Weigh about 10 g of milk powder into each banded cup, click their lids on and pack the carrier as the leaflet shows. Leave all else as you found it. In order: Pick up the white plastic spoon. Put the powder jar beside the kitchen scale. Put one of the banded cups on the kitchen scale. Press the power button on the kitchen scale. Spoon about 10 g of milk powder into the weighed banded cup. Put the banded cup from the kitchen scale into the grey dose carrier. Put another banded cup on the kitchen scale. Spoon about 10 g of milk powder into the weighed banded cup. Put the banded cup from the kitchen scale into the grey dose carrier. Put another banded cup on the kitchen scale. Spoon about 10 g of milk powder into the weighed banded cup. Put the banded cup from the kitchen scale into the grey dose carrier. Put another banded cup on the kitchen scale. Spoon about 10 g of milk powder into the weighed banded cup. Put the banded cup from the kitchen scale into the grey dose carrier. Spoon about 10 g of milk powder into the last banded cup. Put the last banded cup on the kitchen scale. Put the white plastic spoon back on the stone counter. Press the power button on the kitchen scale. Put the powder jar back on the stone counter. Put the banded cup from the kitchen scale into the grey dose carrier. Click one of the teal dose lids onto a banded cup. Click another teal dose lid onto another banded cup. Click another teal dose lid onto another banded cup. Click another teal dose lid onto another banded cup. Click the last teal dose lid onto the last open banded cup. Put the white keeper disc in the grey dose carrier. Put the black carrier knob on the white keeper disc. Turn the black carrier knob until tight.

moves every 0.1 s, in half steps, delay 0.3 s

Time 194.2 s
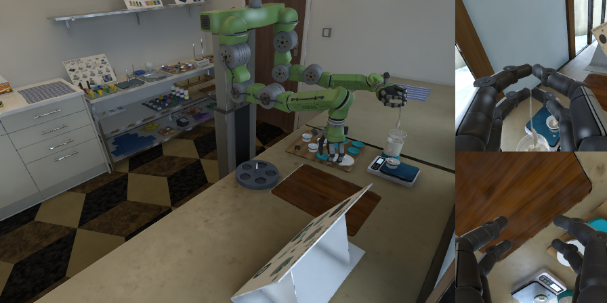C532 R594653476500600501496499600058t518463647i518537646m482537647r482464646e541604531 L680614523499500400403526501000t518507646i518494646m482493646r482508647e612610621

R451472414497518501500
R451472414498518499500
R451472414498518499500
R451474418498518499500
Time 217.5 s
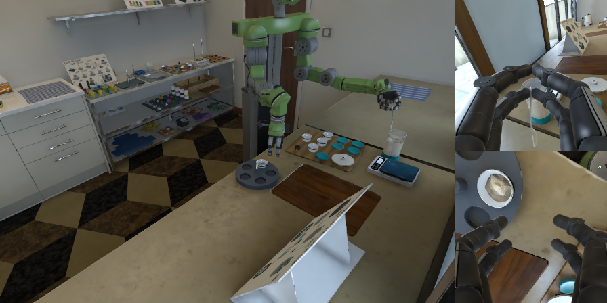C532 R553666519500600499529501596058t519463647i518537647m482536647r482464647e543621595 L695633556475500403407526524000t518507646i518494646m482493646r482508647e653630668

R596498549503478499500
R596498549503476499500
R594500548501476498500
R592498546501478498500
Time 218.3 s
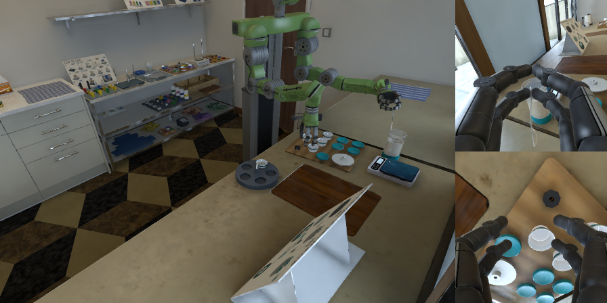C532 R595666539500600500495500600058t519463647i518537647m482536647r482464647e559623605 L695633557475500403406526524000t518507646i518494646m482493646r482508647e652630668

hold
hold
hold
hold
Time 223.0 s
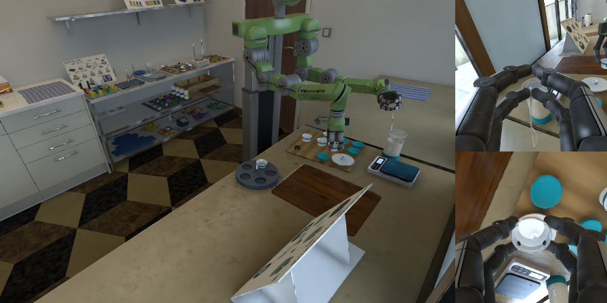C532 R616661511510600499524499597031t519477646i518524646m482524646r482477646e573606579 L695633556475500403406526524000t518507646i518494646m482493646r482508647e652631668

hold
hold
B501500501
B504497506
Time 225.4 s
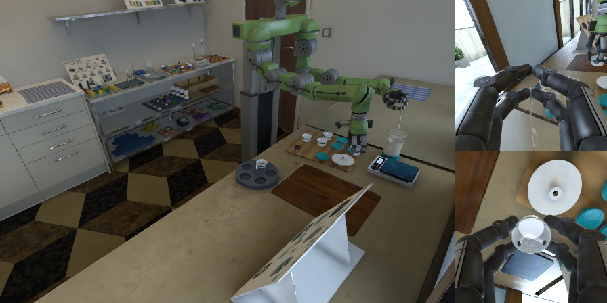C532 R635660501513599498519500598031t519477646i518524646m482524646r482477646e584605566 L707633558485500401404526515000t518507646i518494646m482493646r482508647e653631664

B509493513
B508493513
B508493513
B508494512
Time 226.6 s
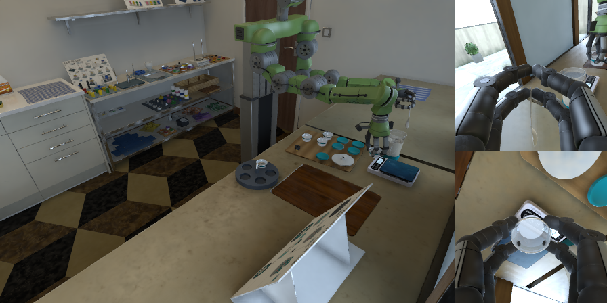C532 R654660496513599499508500600031t518477646i518524646m482523646r482477646e596605555 L718633560496500400403526504000t518507646i518494646m482493646r482508647e653631660

B504497506
B503497506
B503498505
B502498503
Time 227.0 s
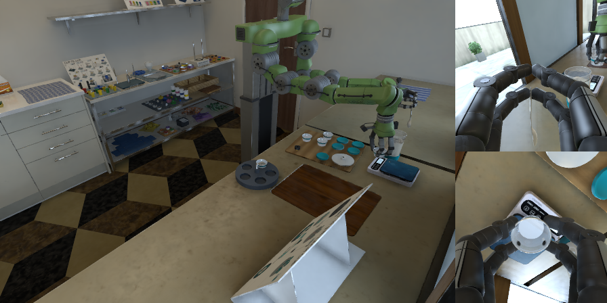C532 R658660495513599499505500600031t518477646i518524646m482523646r482477646e598605553 L721633561498500400403526502000t518507646i518494646m482493646r482508647e653631660

B501499502
hold
hold
hold
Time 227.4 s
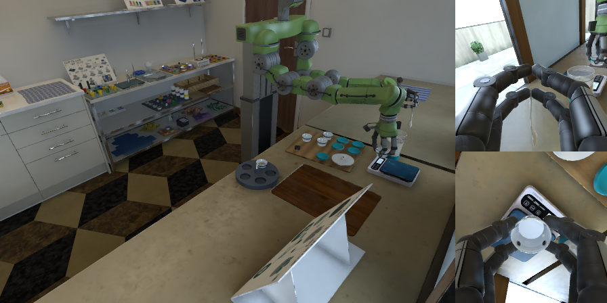C532 R660660495513599500504500600031t518477646i518524646m482523646r482477646e599605552 L722633562499500400403526501000t518507646i518494646m482493646r482508647e653631660

hold
hold
hold
hold
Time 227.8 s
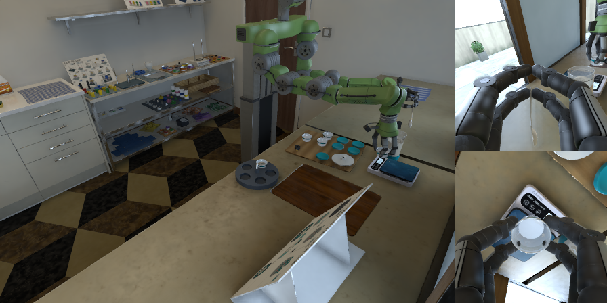C532 R660660495513599500504500600031t518477646i518524646m482523646r482477646e599605552 L722633562499500400403526500000t518507646i518494646m482493646r482508647e653631660

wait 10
R487502496500504500500 L508498515500496500500
R477508488500510500500 L519500532502494501500
R461516478500518500500 L534500556503488499500
R449520470500522500500 L549500575503484499500
R454516474500520500500 L558504587504482501500
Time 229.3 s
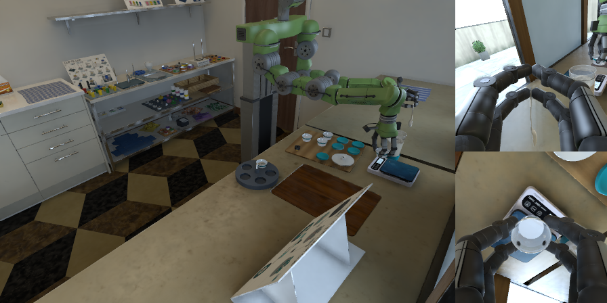C532 R658661494513599499508500600031t518477646i518524646m482523646r482477646e598606552 L725634565502500400403525498000t518507646i518494646m482493646r482508647e653631661

R470510484499514502500 L561502590502480501500
R485504493 L563502590502478501500
L561504588501478498500
L561504588499480497500
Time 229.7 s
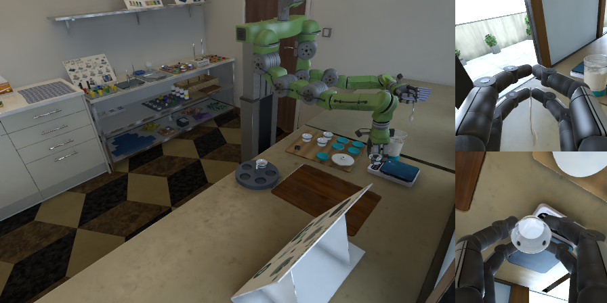C532 R650664488512599498521500598031t518477646i518524646m482523646r482477646e594611550 L737634583515502401404525486000t518507646i518494646m482493646r482508647e654631667

L559504587498480499500
L559502587498480499500
L555504582496480499500
L540502562496484499500
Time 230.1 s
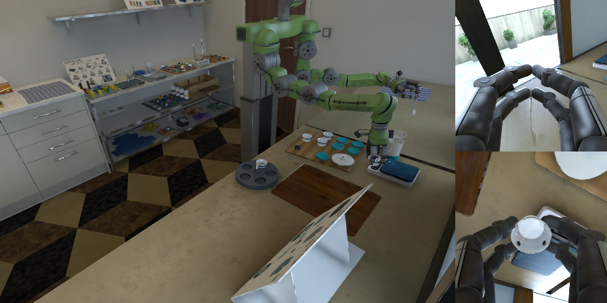C532 R649665488512599497522500598031t518477646i518524646m482523646r482477646e594611550 L752635602530502405408526472000t518507646i518494646m482493646r482508647e656631673

L525500540498490499500
L511498518
L501498504500498500500
Ri500491497m500492498
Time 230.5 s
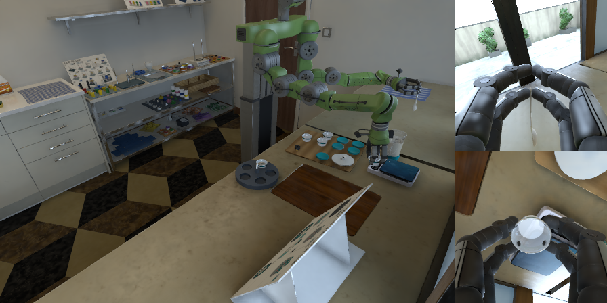C532 R650665488511599497522500598031t518477646i518524646m482523646r482477646e594611550 L762636616540500408411526461000t518507646i518494646m482493646r482508647e659631676

hold
hold
L497498501
R495494503 L497494501
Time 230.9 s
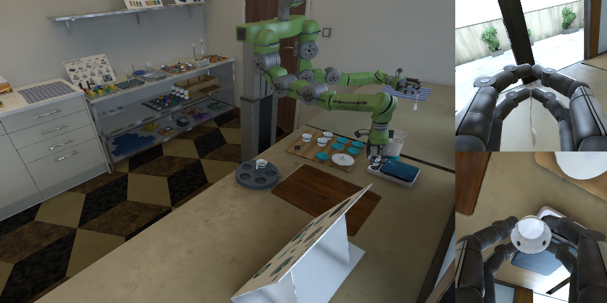C532 R649665488511599497522500598031t518476646i518523646m482523646r482477646e594611550 L763636616541500409412526460000t518507646i518494646m482493646r482508647e660631677

R496482501e501482498 L497480501e503484499
R497464501e501466498 L496464501e503468499
R497450501e501454498 L496450501e503458499
R495452503e501454498 L496452501e503458499
R495458503e501456498 L497458501e503460499
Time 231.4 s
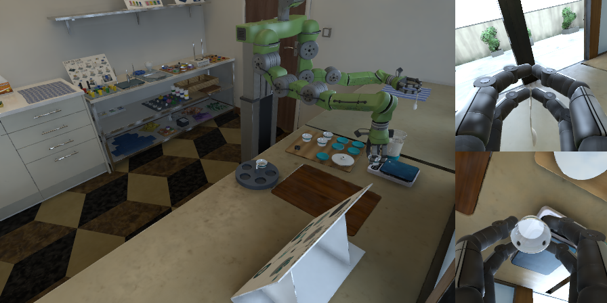C532 R649662488511599497522500598031t518476646i518523646m482523646r482477646e594607550 L763634616541500409412526460000t518507646i518494646m482493646r482508647e659628677

R497464503e501458498 L497462501e503462499
R497470501e500462500 L498468499e503464499
R497484501e501478498 Le503476499
Re501492498
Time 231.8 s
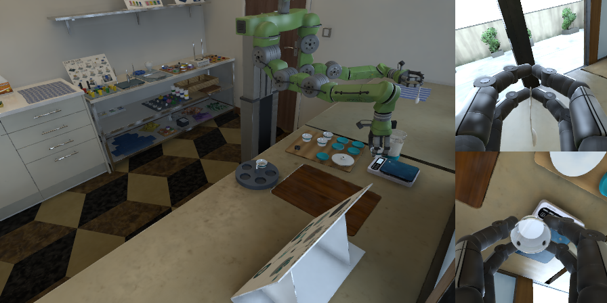C532 R649652488512599497522500598031t518476646i518523646m482523646r482477646e594598550 L762624616541500409412526460000t518507646i518494646m482493646r482508647e659619677

hold
hold
hold
B500499501
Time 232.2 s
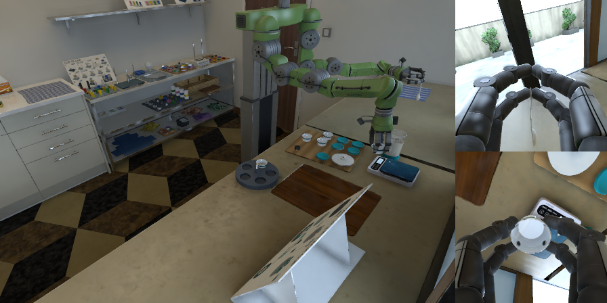C532 R649650488511599498522500598031t518476646i518523646m482523646r482477646e594596550 L763621616541500409412526460000t518507646i518494646m482493646r482508647e660616677

B500493510
B501481527
B502468545
B503459556
B503457559
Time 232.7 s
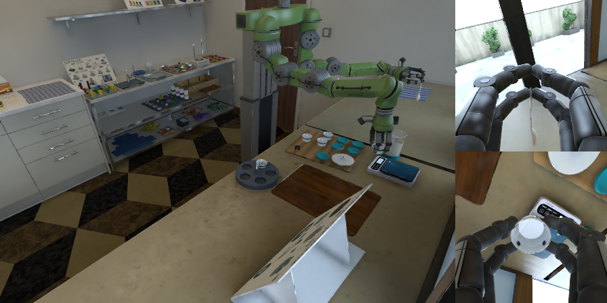C532 R652649489511599498520500598031t518476646i518523646m482523646r482477646e595596548 L763622619543500410413525458000t518507646i518494646m482493646r482508647e656616677

B503460555
B502469544
B501481528
hold
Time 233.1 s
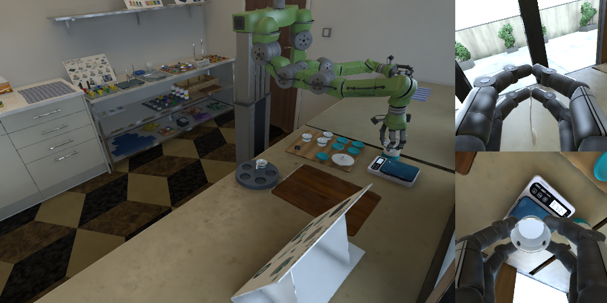C532 R667650491512599500503500600031t518476646i518523646m482523646r482477646e602596541 L754621638557500418421526445000t518507646i518494646m482493646r482508647e640616679

hold
hold
hold
hold
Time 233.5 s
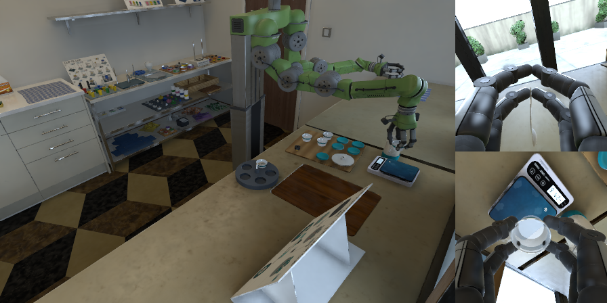C532 R674650494512599500496500600031t518476646i518523646m482523646r482477646e604596539 L751621646563500422425526439000t518507646i518494646m482493646r482508647e636616679

hold
hold
hold
hold
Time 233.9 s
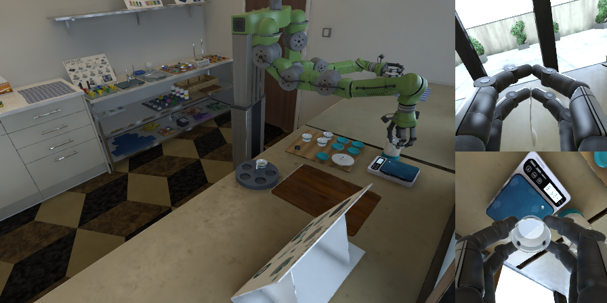C532 R674649494512599500496500600031t518476646i518523646m482523646r482477646e604596539 L751621647563500422425526439000t518507646i518494646m482493646r482508647e636616679

hold
hold
hold
hold
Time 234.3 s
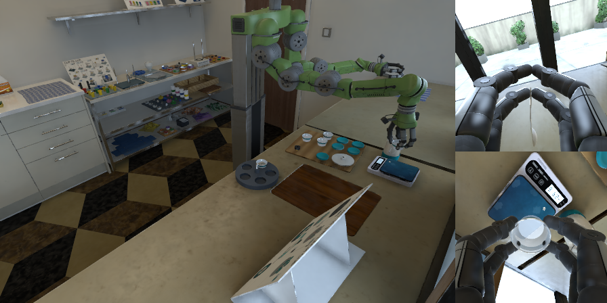C532 R674650494512599500497500600031t518476646i518523646m482523646r482477646e604596539 L751621646563500422425526439000t518507646i518494646m482493646r482508647e636616679

R496514501
R496532501
R496558501
R497574501
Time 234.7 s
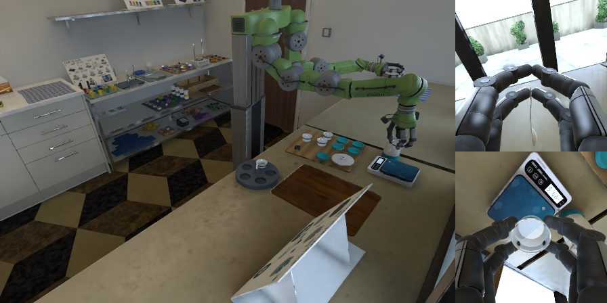C532 R674650494512599500496500600031t518476646i518523646m482523646r482477646e604596539 L751621646563500422425526439000t518507646i518494646m482493646r482508647e636616679

R497568501t500506498i499492498m499493498r499508498
R496550501
R496536501
R496530501
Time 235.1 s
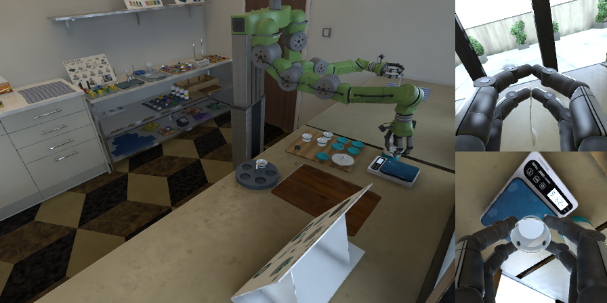C532 R674663494511599501496500600031t518476646i518523646m482523646r482477646e604602540 L751621647563500422425526439000t518507646i518494646m482493646r482508647e636616679

R497524501
R496520501t500504499i499494499m499494499r499506499
R496512501t500501500i500498500m500498500r500502500
Rt500499500i500501500m500501500r500499500
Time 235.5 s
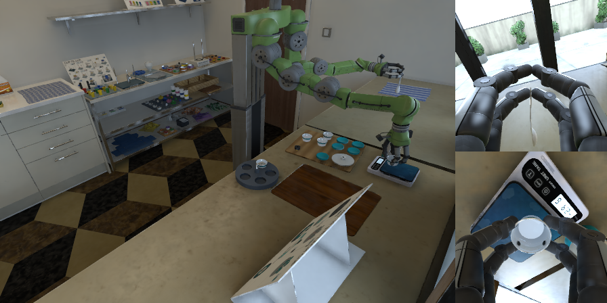C532 R674671494511599501496500600031t519477646i518523646m482523646r482477646e604604539 L751621646563500422425526439000t518507646i518494646m482493646r482508647e636616679

Rt500498500i500501500m500501500r500499500
Rt500498500i500502500m500502500r500498500
Rt500497500i500502500m500502500r500498500
Rt500494500i500506500m500506500r500494500
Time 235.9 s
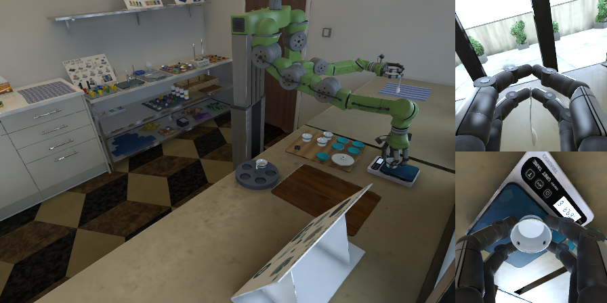C532 R674674494512599500496500600033t519476646i518524646m482525646r482475647e604604539 L751621647563500422425526439000t518507646i518494646m482493646r482508647e636616679

Rt500492500i500508500m500508500r500492500
Ri500507500r500493500
hold
hold
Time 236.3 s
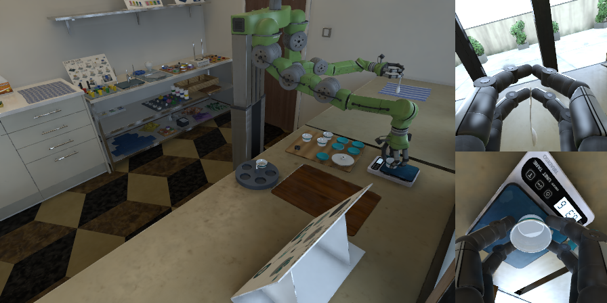C532 R674674494512599500496500600042t519471646i518528646m482529646r482471647e604604539 L751621646563500422425526439000t518507646i518494646m482493646r482508647e636616679

Rm500501500
Rr500499500
hold
Ri500501500
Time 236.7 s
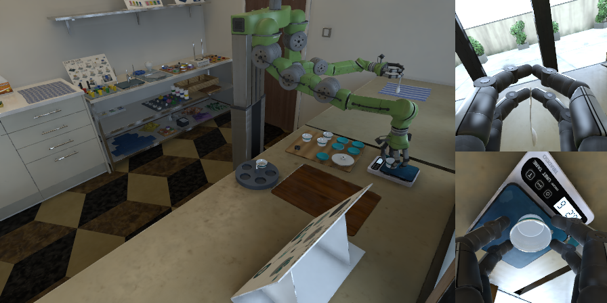C532 R674674494512599500496500600052t519466646i518534646m482534646r482466647e604604539 L751621646563500422425526439000t518507646i518494646m482493646r482508647e636616679

hold
hold
hold
R495498503
R493498502
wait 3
R496480501 L493498483502502501500
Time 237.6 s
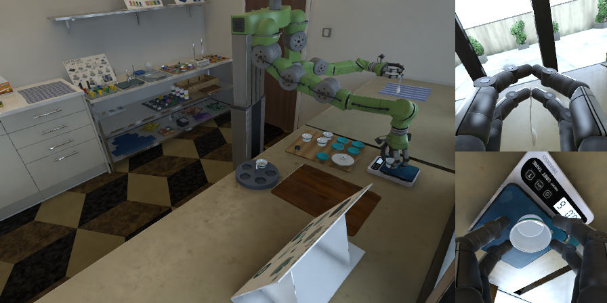C532 R674674494512599500497500600052t519466646i518534646m482534646r482466647e604605540 L751621646563500422425526439000t518507646i518494646m482493646r482508647e636616679

R492460499t500497500i500502500m500503500r500498500 L489498463504506501500
R475448487498488499500 L484496434506512502500
R452450473497474503500 L479496411507516504500
R429462455496460507500 L472494400509516505500
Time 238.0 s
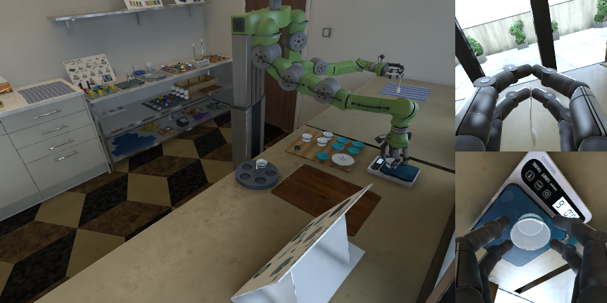C532 R673670494512599500496500600053t519466646i518535646m482534646r482465647e603604540 L750621643561501421423526441000t518507646i518494646m482493646r482508647e636616678

R412478441497448509500 L465492398508518503500
R405488437497444509500 L460490400506520502500
R405486437497442508500 L454492405506520502500
R408488442497444508500 L448490409504520501500
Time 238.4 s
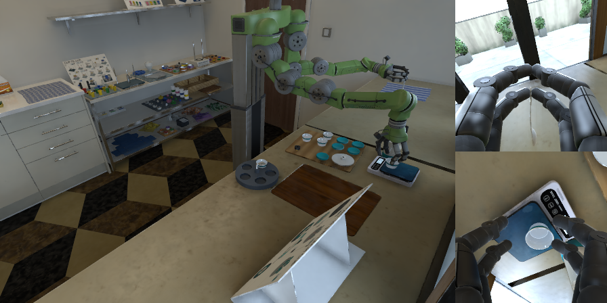C532 R660662485508600500469503595057t519463646i518536646m482537646r482464647e597604536 L745621622551507414416527453000t518507646i518494646m482493646r482508647e635614672

R413488446497448508500 L444488414501522503500
R432490458497460508500e478474478 L441488417499522502500e496508475
R456492473498474506500 L441488417500522500500e495514477
R478496489499488504500 L441490417500522500500e496508475
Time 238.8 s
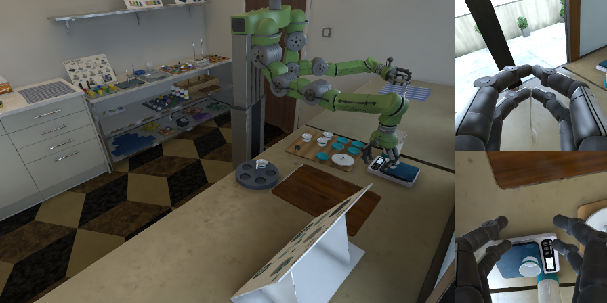C532 R640660472503600500433502574057t519463646i518536646m482537646r482464647e588602531 L734619601537511408410526467000t518507646i518494646m482493646r482508647e633613666

R494498498499496502500 L441488419497522501500
L441488419497522501500
R499498504 L441488419499522502500
L441488419500520500500
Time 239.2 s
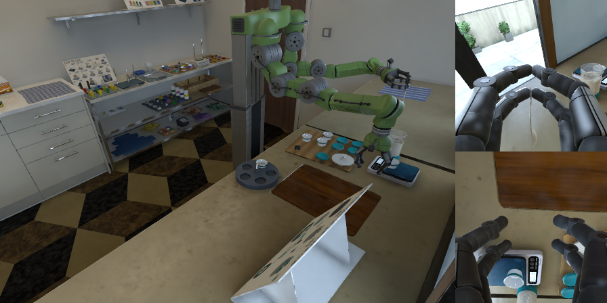C532 R634659468501600500424500565057t519463646i518536646m482537646r482464647e586599529 L720617583522510403405526481000t518507646i518494646m482493646r482508647e631615661

L441488419500520500500
L441488419500522500500
L442488420497522501500
L442492420497520501500
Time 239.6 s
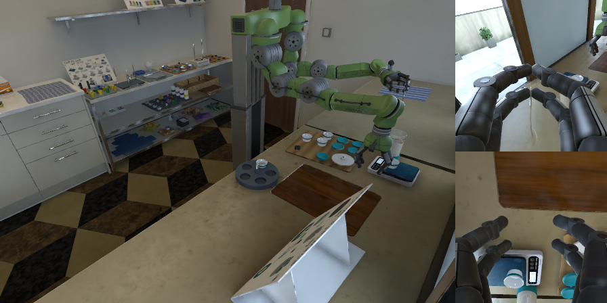C532 R634659468500600500424500565057t519463646i518536646m482537646r482464647e586599529 L707615564507510401403525496000t518507646i518494646m482493646r482508647e631614655

L444496422496520501500
L446496423494520500500
L448498423494520500500
L451502427492518499500
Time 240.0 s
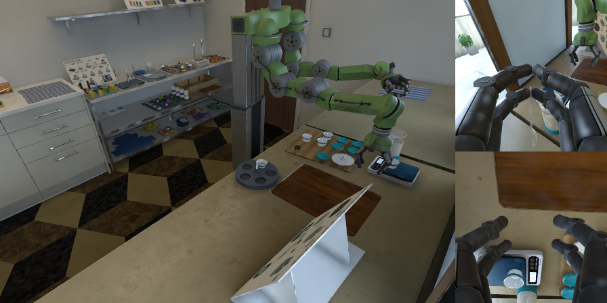C532 R635659468500600500424500565057t519463646i518536646m482537646r482464647e586599529 L695613546491508401404525511000t518507646i518494646m482493646r482508647e633612647

L454504434489516501500
Re503496497 L465504453491512501500e514506465
L478502472496508501500
L489500488
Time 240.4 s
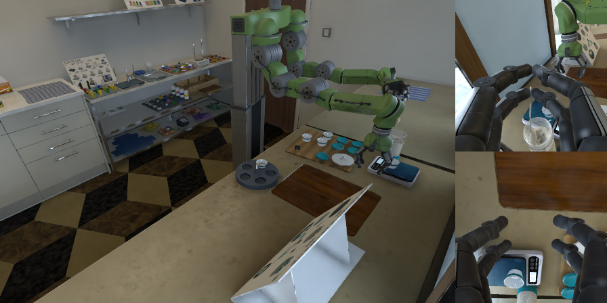C532 R634659468500600500424500565057t519463646i518536646m482537646r482464647e586599529 L683614530477502403406526523000t518507646i518494646m482493646r482508647e636611638

hold
hold
hold
hold
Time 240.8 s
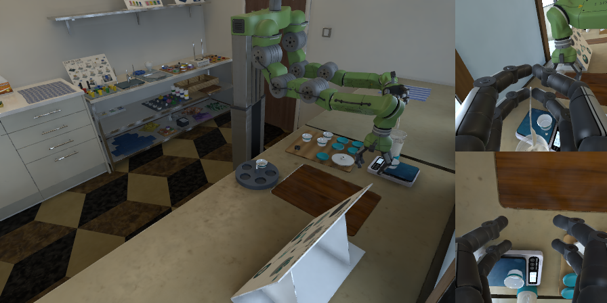C532 R634659467500600500424500565057t519463646i518536646m482537646r482464647e586599529 L680614525474500404407526526000t518507646i518494646m482493646r482508647e637612635

hold
R501498504 L501498504
L500498506
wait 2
L499498504
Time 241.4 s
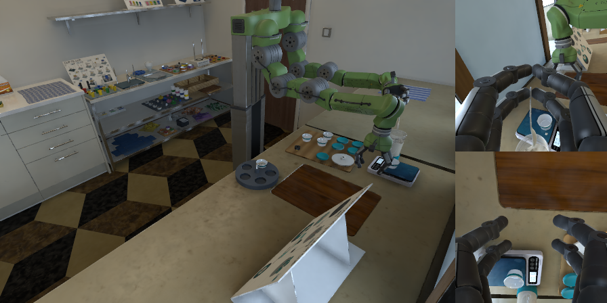C532 R635659468500600500424500565057t519463646i518536646m482537646r482464647e586599529 L681614525474500403407526525000t518507646i518494646m482493646r482508647e637612635

hold
L499508504
L499524504499500502500
L498544506
L498564506499500502500
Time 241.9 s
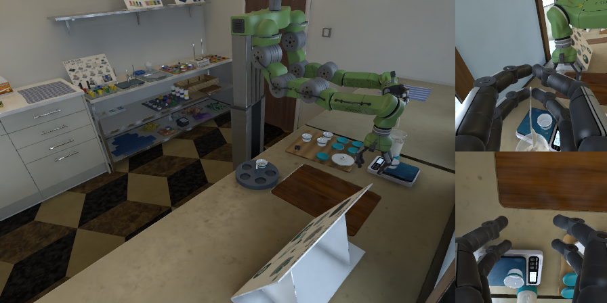C532 R635659468500600500424500565057t519463646i518536646m482537646r482464647e586599529 L681614526474500403407526525000t518507646i518494646m482493646r482508647e637612635

L497576503499500504500
L497580503
L497570503499500496500
L497550503496500486500
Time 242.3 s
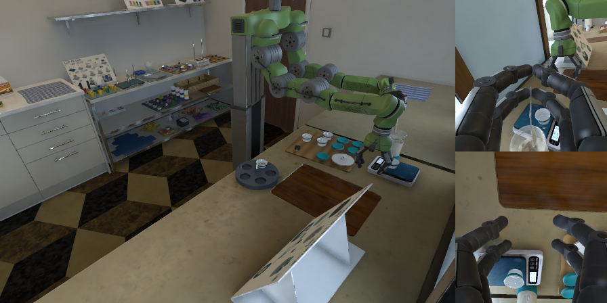C532 R635659468500600500424500565057t519463646i518536646m482537646r482464647e586599529 L681626526474500404406524525000t518507646i518494646m482493646r482508647e637616634

L494530504494500475500
L490518505492500466500
L485512508490500461500
L482512509489500458500
